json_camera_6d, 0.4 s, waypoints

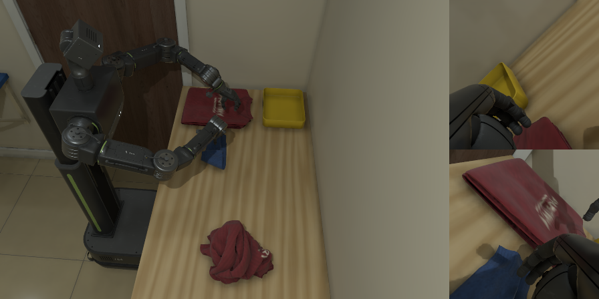R -41 -50 1620, -1 68 74, 6 -74 68, 36, tips 13 15 104, 18 63 105, 3 63 105, -11 63 102, -23 65 92. L 26 -198 1663, 0 65 76, -100 -6 5, 37, tips 13 -15 104, 17 -64 105, 3 -64 105, -10 -64 103, -23 -67 91. Base. Camera 1265, 1 -65 -76
{"right": {"position": [-0.041, -0.050, 1.620], "rotation": [-0.998, -0.050, 0.032, 0.058, -0.735, 0.675], "gripper": 0.036, "thumb": [0.013, 0.015, 0.104], "index": [0.018, 0.063, 0.105], "middle": [0.003, 0.063, 0.105], "ring": [-0.011, 0.063, 0.102], "little": [-0.023, 0.065, 0.092]}, "left": {"position": [0.026, -0.198, 1.663], "rotation": [-0.082, 0.755, -0.651, -0.997, -0.064, 0.052], "gripper": 0.037, "thumb": [0.013, -0.015, 0.104], "index": [0.017, -0.064, 0.105], "middle": [0.003, -0.064, 0.105], "ring": [-0.010, -0.064, 0.103], "little": [-0.023, -0.067, 0.091]}, "base": [0.000, 0.000, 0.000]}

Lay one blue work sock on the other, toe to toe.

{"right": {"position": [-0.041, -0.084, 1.662], "rotation": [-1.000, -0.028, 0.011, 0.029, -0.758, 0.652], "gripper": 0.036, "thumb": [0.013, 0.015, 0.104], "index": [0.018, 0.064, 0.105], "middle": [0.003, 0.064, 0.105], "ring": [-0.011, 0.064, 0.102], "little": [-0.023, 0.065, 0.092]}, "left": {"position": [0.026, -0.198, 1.663], "rotation": [-0.082, 0.755, -0.650, -0.997, -0.064, 0.052], "gripper": 0.037, "thumb": [0.013, -0.015, 0.104], "index": [0.017, -0.064, 0.105], "middle": [0.003, -0.065, 0.105], "ring": [-0.011, -0.065, 0.103], "little": [-0.023, -0.066, 0.092]}, "base": [0.000, 0.000, 0.000]}
